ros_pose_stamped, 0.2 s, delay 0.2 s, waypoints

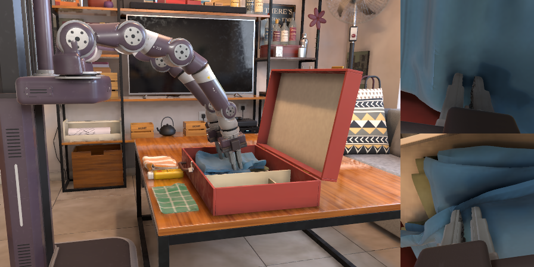R 607 -92 67, 23 4 -97, -97 3 -23, 14. L 608 81 66, 22 -5 -97, -98 2 -22, 14. Base. Camera 171 -1273 423, 24 95 -18, 97 -24 0
right_pose: {position: {x: 0.6074, y: -0.0919, z: 0.0668}, orientation: {x: -0.692, y: 0.712, z: -0.065, w: 0.098}}
right_gripper: {position: 0.0138}
left_pose: {position: {x: 0.6079, y: 0.0811, z: 0.0660}, orientation: {x: -0.694, y: 0.711, z: -0.093, w: 0.062}}
left_gripper: {position: 0.0139}
base: {forward: 0.0000, left: 0.0000, turn_left: 0.000}

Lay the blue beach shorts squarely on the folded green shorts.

right_pose: {position: {x: 0.6132, y: -0.0921, z: 0.0658}, orientation: {x: -0.693, y: 0.712, z: -0.062, w: 0.096}}
right_gripper: {position: 0.0136}
left_pose: {position: {x: 0.6127, y: 0.0810, z: 0.0640}, orientation: {x: -0.694, y: 0.711, z: -0.096, w: 0.065}}
left_gripper: {position: 0.0137}
base: {forward: 0.0000, left: -0.0007, turn_left: 0.000}
